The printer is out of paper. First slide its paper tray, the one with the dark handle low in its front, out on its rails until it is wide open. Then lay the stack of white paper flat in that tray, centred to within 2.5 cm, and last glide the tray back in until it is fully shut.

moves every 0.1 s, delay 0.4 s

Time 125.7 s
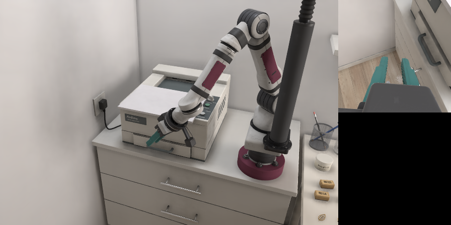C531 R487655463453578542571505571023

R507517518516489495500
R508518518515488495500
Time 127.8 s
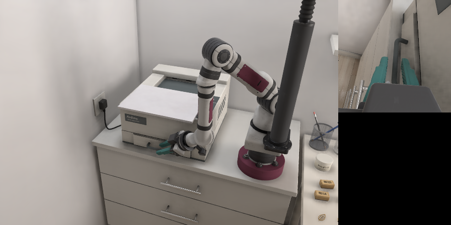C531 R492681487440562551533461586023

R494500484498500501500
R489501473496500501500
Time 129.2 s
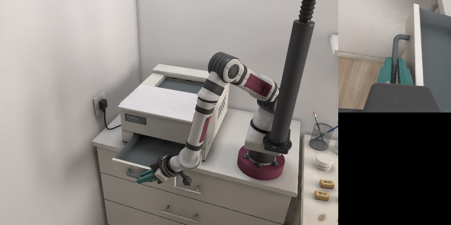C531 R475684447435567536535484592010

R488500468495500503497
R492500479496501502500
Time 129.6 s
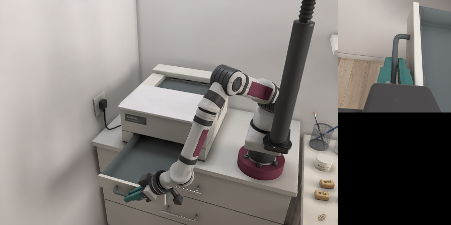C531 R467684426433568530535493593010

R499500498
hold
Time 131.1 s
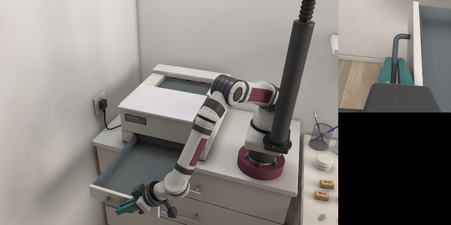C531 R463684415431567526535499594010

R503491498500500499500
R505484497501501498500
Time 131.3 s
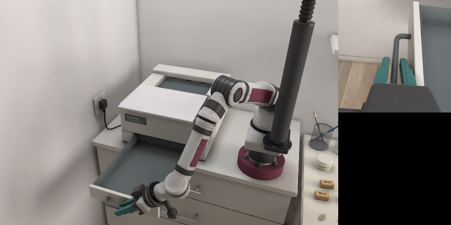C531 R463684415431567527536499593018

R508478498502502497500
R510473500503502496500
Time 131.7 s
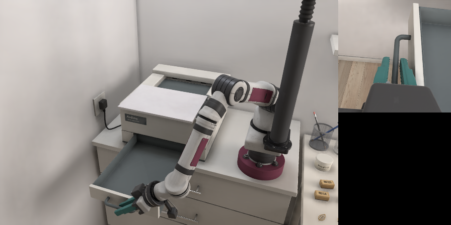C531 R463682414431567527536499593018

R512481522508505489500
R512485530510506487500
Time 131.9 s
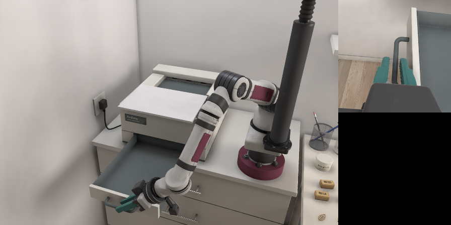C531 R465678414433568529537498593018

R512488534511507486500
R512488536511508486500
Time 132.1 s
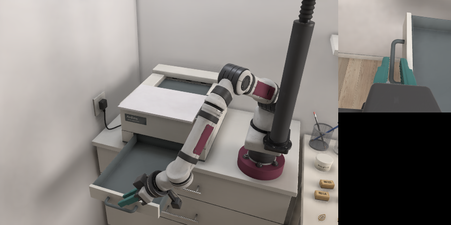C531 R468672414436570531538494592018

R513488536511508485500
R513488537511507485500
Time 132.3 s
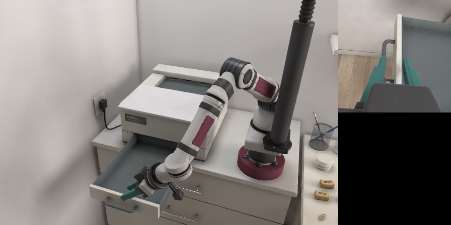C531 R470667419442573537540486591035

R512488537512507485500
R512487537512507486500
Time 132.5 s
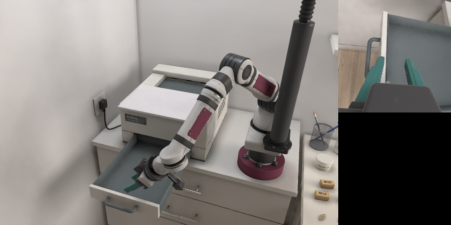C531 R473665426451575545542476587036

R513487537512507486500
R513487536511507486500
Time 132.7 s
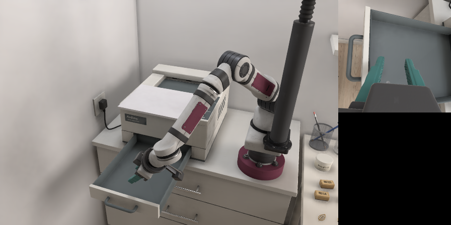C531 R475662433462576552543465583036

R512486536511508485500
R513486536512508485500
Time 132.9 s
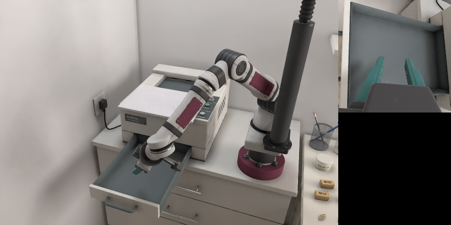C531 R478659441472575560542454578036

R513486536512507485500
R512486536512507486500
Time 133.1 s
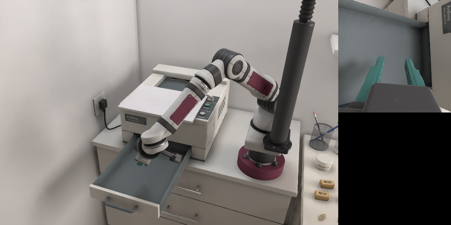C531 R481657448483573566541444572036

R512486536512507486500
R512485535512507485500
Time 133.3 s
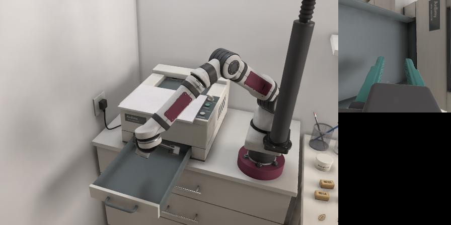C531 R483654456494569572538435566036

R512485533511506486500
R511487529510506488500
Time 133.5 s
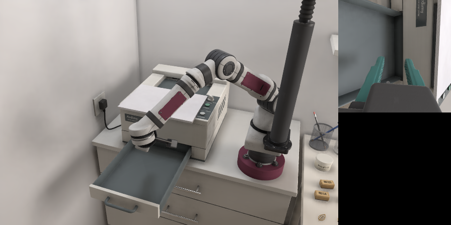C531 R486651463505564577533426559036

R508489524509505490500
R505493516506503493500
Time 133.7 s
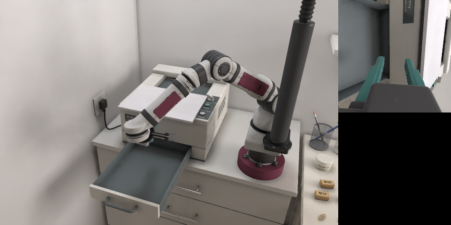C531 R489648471514556581528419551036

R503496509504501496500
R502498504502501498500
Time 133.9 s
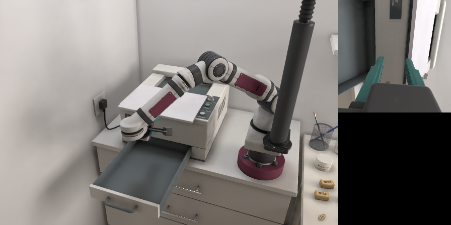C531 R491644477524549584522413544036

hold
hold
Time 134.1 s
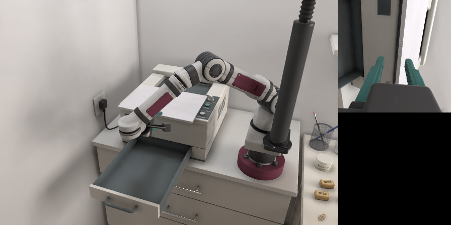C531 R493642483530542586516409538036

R498501503
R497502507
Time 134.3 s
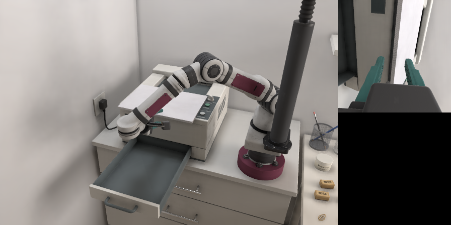C531 R494641485532538586514408536036

R494503513
R491504519
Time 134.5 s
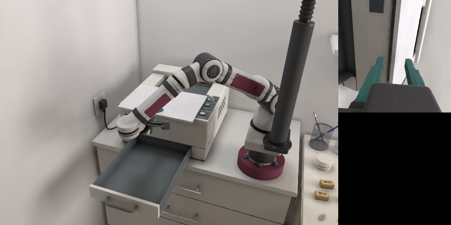C531 R494641485533538586513407535036

R489504523
R489504524500499500500
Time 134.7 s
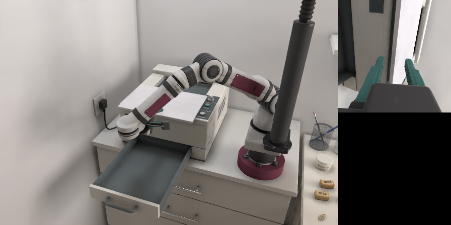C531 R494641485533538586513407535036

R491502520
R493498515
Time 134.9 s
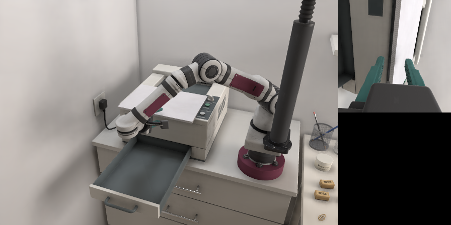C531 R493642488533538586513407535036

R496491508
R499484504500500500464
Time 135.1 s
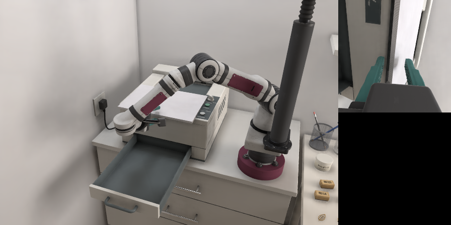C531 R491643493534538586513407535036

R501478503
R501474504
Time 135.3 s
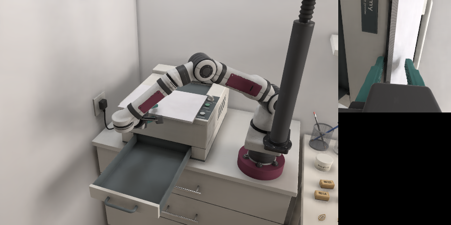C531 R489643497533538586513407535036

R501470504
R501469503501499500500
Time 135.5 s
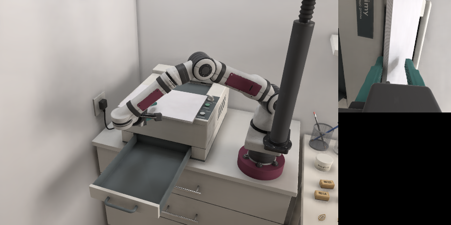C531 R488642499533538586513407535036

R499470500501497500500
R498473495499495500500
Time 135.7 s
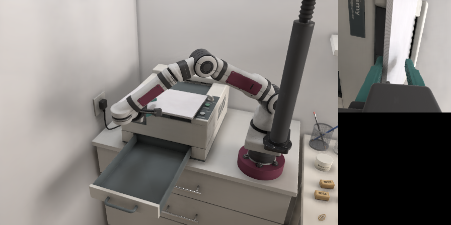C531 R488637500533538586513407535036

R498477490499491500500
R498483486501488500500
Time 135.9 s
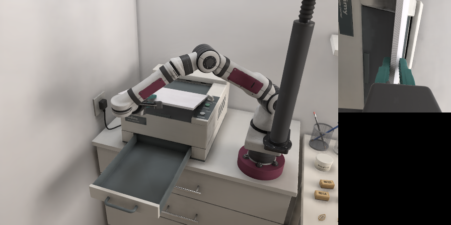C531 R488631501533538586513407536012

R499490481501484500500
R501496478501483499500
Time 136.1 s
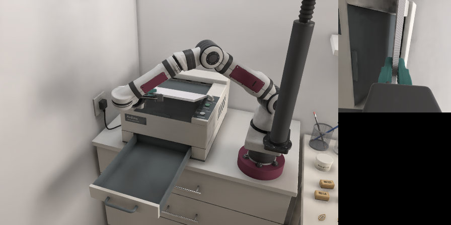C531 R488625501531537587513407535008

R502498477501483499500
R502498477502483499500
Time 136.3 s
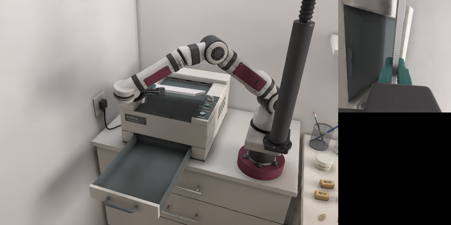C531 R488620499526539589511408537008

R501498477501482499500
R501498476501482499500
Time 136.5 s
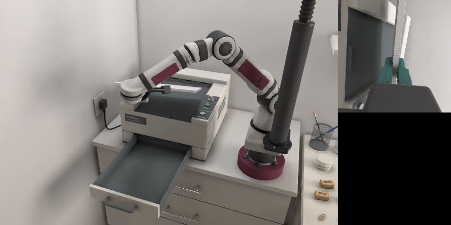C531 R487617494510539592505408538008

R502498476501483499500
R501498476501483499500
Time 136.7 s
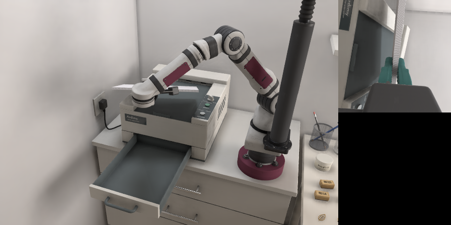C531 R487617490501538592501408538008

R500498476501482499500
R500499476501482500500
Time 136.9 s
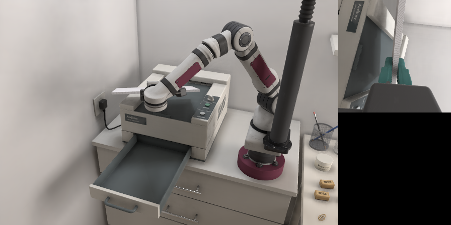C531 R487617485488538592496408538008

R499501478501482500500
R497503479501482499500
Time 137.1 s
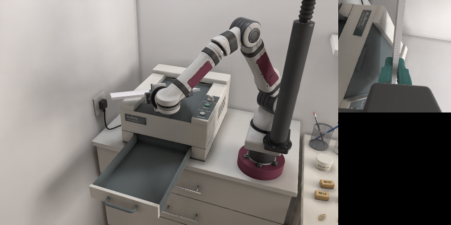C531 R487617479472538588489408537008

R495504479500482499500
R494505479500483499500
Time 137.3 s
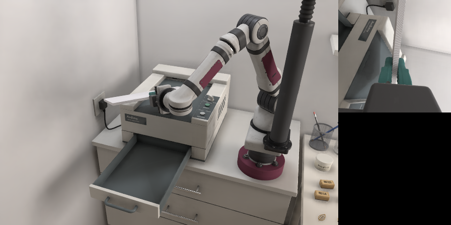C531 R487616473459538583483408535008

R495505479501482499500
R496505479501482499500
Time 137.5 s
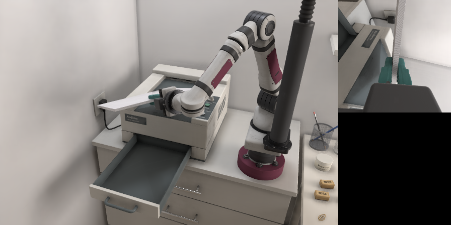C531 R487617470451539578480408533008

R496505479500482499500
R496507480500483499500
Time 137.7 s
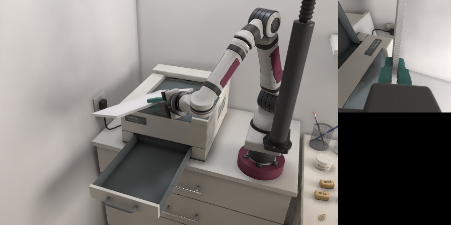C531 R486618465440540570474408530008

R499512483500485499500
R503519487500487499500
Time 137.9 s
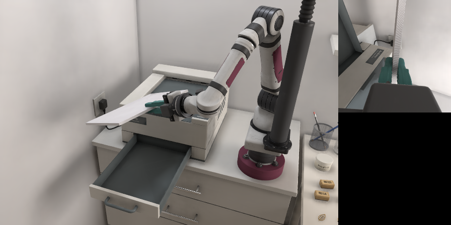C531 R484620459429541558468409525008

R508529493500491499500
R513538499500494499500
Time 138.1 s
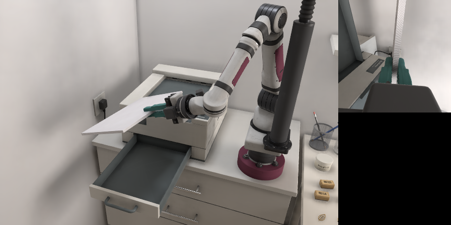C531 R484621456424542550465409523008

R515541503501497499500
R515538505501498498500
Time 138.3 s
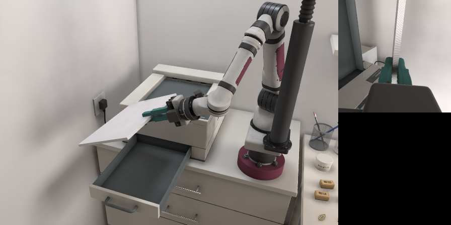C531 R483623452419543539461410519008

R511528504
R507517503
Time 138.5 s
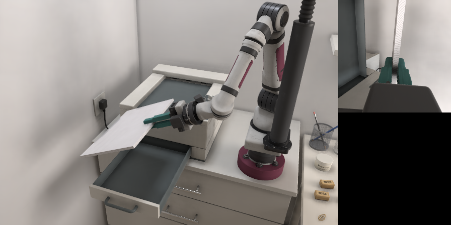C531 R485629450416544532459410516008

R504507502500500500500
hold
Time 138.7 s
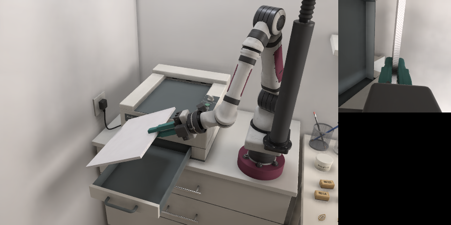C531 R488638450415544529458410515008

R500499500
R499499500501500502500
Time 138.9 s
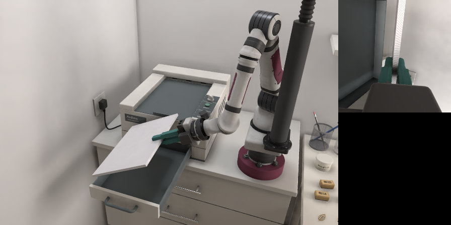C531 R490645451416546528457411515008

hold
hold
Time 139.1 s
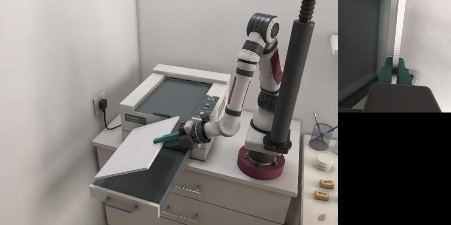C531 R491647451416546528456411515008

R500502502501501501500
R501506504501502502500
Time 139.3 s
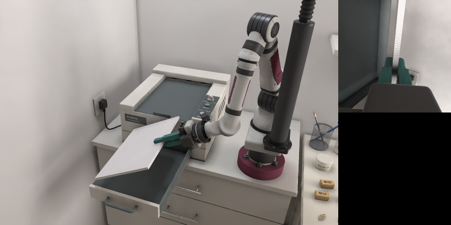C531 R491647451416547528456411515008

R501513505501502502500
R500519506501502501500
